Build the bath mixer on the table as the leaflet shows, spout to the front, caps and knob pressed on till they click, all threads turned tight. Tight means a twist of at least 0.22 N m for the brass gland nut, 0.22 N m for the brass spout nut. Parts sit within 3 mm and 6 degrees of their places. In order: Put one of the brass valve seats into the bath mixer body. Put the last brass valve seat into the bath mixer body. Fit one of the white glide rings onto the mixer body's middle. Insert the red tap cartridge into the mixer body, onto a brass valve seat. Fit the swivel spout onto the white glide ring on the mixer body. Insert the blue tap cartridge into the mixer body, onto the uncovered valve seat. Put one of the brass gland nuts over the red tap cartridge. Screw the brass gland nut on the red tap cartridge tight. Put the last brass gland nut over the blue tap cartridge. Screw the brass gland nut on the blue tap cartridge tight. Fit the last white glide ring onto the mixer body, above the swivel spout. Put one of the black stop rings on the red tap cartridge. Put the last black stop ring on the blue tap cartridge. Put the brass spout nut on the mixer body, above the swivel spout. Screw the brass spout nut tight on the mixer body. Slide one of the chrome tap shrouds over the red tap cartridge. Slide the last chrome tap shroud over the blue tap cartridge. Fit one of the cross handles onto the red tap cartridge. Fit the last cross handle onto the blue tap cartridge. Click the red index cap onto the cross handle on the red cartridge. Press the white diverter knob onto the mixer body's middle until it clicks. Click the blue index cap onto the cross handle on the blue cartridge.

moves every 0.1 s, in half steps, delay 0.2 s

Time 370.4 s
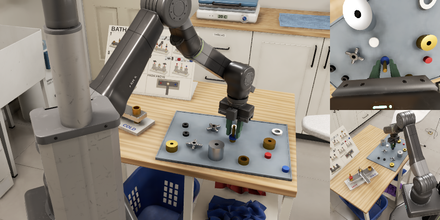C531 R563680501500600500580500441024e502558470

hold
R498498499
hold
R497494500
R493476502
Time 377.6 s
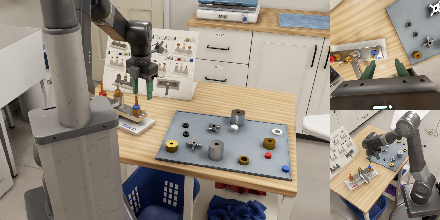C531 R484652520500600500577501436056e451531460

R561542421500510500500
R560546422498510499500
R554550426498510499500
R549554429501510498500
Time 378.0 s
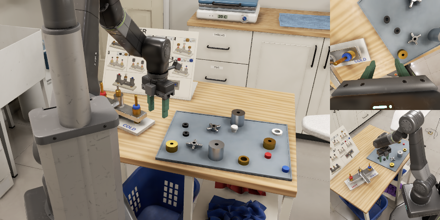C531 R498661503499600500572501431056e458531457

R538554446501508498500
R519546471
R505530488498502499500
R500512497
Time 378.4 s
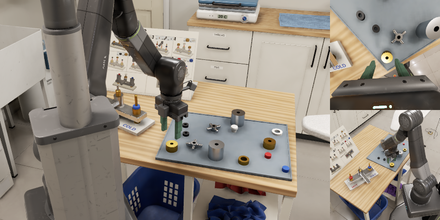C531 R507673490499600501568501426056e468534460

R498502499
hold
hold
hold
hold
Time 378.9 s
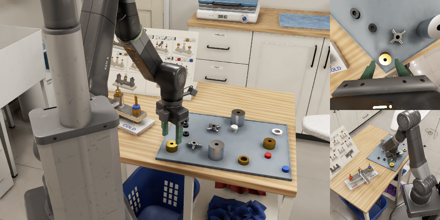C531 R508675489500600500567500426056e471536462

R499500502
hold
R497498500
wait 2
R500520497
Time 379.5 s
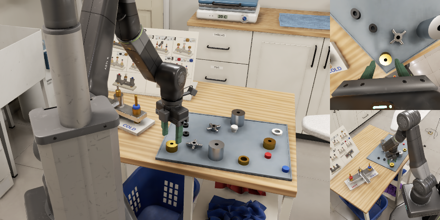C531 R508675490500600500567500426056e470536463

R499540494
R500546497
R498536499
R497520497
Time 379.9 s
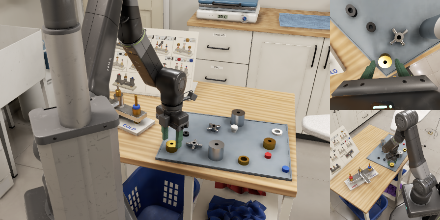C531 R508681489500600500567500426056e473539466

hold
R498500499
hold
R500498500500500500474
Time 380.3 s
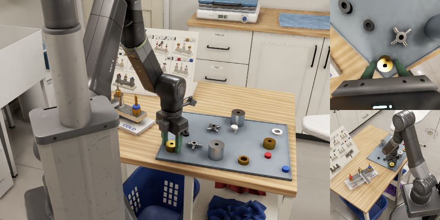C531 R508685489500600500567500426056e475542470

hold
hold
hold
hold
hold
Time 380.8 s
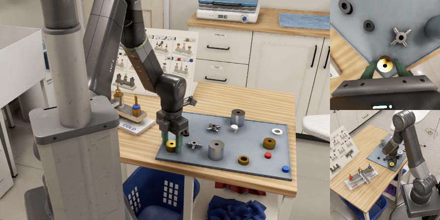C531 R508685489500600500567500426052e475542470

R497496500
R495474503500496500500
R489448509500492500500
R472432524500484500500
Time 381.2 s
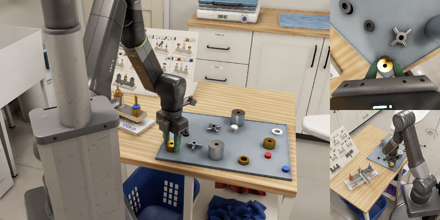C531 R508684489500600500567500426040e475542470

R455426541500478500500
R443428556500474500500
R437436562500474500500
R433446564500474500500
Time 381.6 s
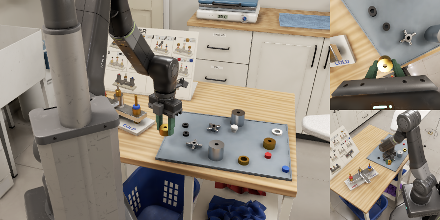C531 R501669496500600500577500436040e465535462

R432450566502474501500
R431454567502474501500
R428458567500474500500
R427462569500476500500
